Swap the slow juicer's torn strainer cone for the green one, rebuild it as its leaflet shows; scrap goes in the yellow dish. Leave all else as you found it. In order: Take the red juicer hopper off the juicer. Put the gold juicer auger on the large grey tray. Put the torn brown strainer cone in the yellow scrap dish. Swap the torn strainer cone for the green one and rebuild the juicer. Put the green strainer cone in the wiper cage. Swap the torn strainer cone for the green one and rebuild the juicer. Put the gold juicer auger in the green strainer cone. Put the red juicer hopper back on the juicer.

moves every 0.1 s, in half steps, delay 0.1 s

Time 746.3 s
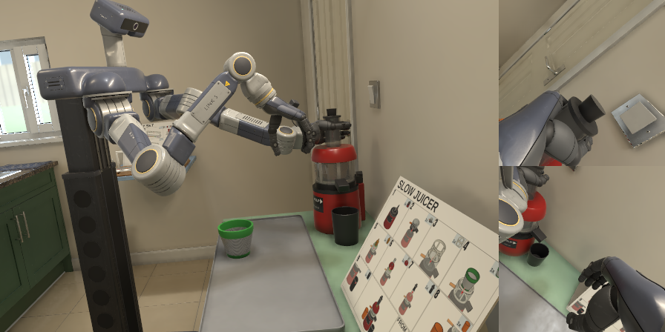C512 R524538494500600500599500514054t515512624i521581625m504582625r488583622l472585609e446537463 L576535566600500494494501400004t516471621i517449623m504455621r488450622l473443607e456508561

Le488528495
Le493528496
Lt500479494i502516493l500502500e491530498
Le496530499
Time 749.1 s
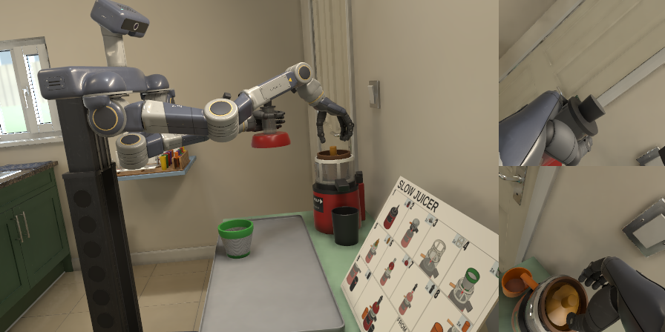C512 R565545567499600500596501528054t515512624i521581625m504582625r488583622l472585609e480517515 L528525605597499474474504404005t515471621i518449623m504455621r488450622l472445607e404538555

Li501514495
hold
hold
L497496503t498479494i503518492l502503500
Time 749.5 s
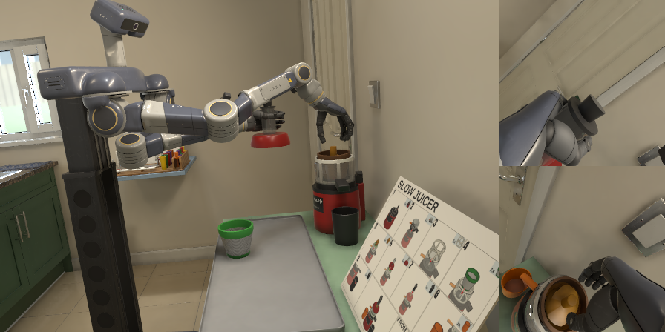C512 R565545567500600500596500528054t515512624i521581625m504582625r488583622l472585609e479518515 L528525605597500474474504404005t515471621i517448624m504455621r488450622l471446607e404537555

hold
L496498501
Li501515494l502504499
hold
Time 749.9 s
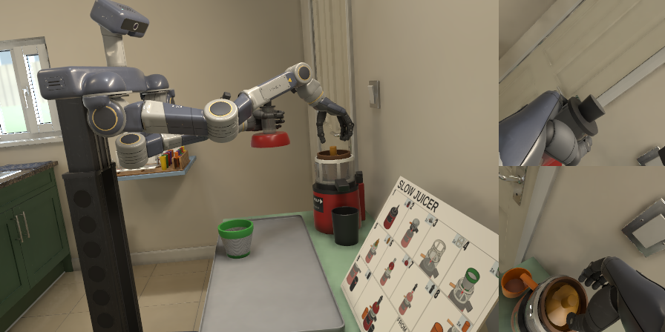C512 R565545567500600500596500528054t515512624i521581625m504582625r488583622l472585609e479518515 L527524605597500474474504404004t514471621i519450623m504455621r488450622l471446608e404537555

Rt500502500i500498500m500498500r500498500l500498500 Li500513495
R496512501t500511500i500490500m500490500r500490500l500490500 Li499512495
R493530504t500513500i500488500m500488500r500488500l500488500
R492540502t500511500i500488500m500488500r500488500l500488500
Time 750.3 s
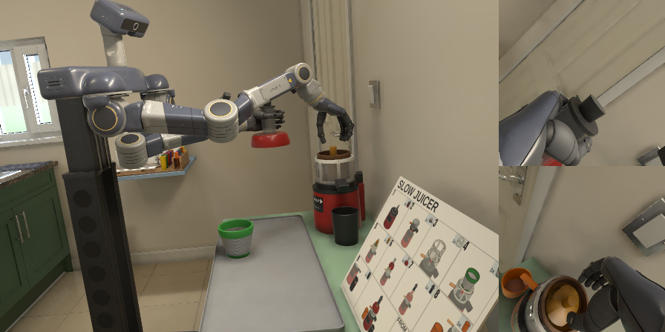C512 R565546567500600500596500528048t515515624i521578625m504578625r488579622l472581609e479518515 L527524605597500474474504404005t514472621i521449624m504455621r488450622l471446608e404537555

R496536501t500509500i500488500m500488500r500488500l500488500 Li497510496l502505499
R498524500t500509500i500489500m500489500r500489500l500489500
Rt500508500i500494500m500495500r500494500l501495500
Rt500499500i500499500r500496500l501496500 Li498512495
